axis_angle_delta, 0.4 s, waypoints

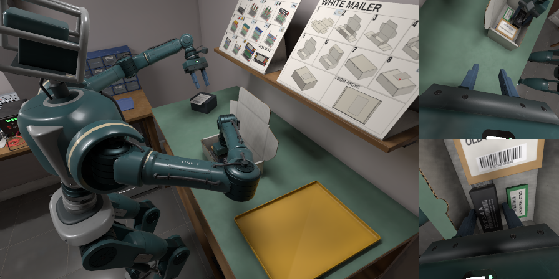R 448 -199 37, 0 0 -100, 96 -27 0, 56. L 598 136 239, -7 -53 -84, -100 -1 9, 45. Base. Camera -11 -713 703, 47 64 -61, 77 -63 -8

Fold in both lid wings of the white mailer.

right position: 0.0 0.1 3.9; rotation: 0.26 -0.88 -0.39 0.2
left position: 0.0 0.0 0.0
base: 0.0 0.0 0.0
